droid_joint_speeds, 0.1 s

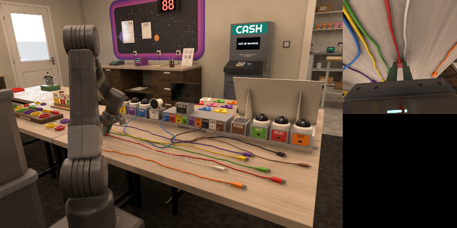R joints -40 32 88 32 44 -69, 447 358 20, 1 49 -87, -100 3 1, 14. Torso joints 299. Base. Camera -304 -561 453, 80 53 -29, 55 -84 -3

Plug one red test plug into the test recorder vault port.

[0.02, -0.22, -0.15, -0.31, 0.25, 0.47, 1.00, 0.001, 0.000, 0.000, 0.00]
